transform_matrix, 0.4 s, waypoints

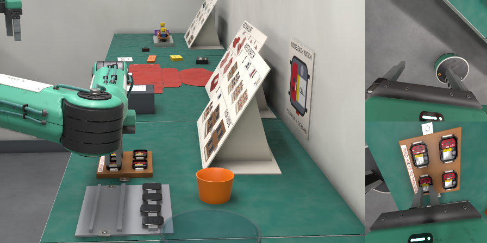R 483 -226 38, 0 0 -100, 91 -42 0, 17. L 429 544 241, 0 0 -100, 0 -100 0, 110. Base. Camera 20 -1450 537, 45 84 -30, 88 -47 0
right matrix: 0.420 0.908 -0.003 0.483 0.908 -0.419 0.005 -0.226 0.003 -0.004 -1.000 0.038; gripper: 0.017
left matrix: 1.000 0.000 -0.002 0.429 0.000 -1.000 -0.001 0.544 -0.002 0.001 -1.000 0.241; gripper: 0.110
base: 0.000 0.000 0.000

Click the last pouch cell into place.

right matrix: 0.415 0.910 0.000 0.482 0.910 -0.415 0.002 -0.226 0.002 -0.001 -1.000 0.034; gripper: 0.000
left matrix: 1.000 0.000 -0.002 0.429 0.000 -1.000 0.000 0.544 -0.002 0.000 -1.000 0.242
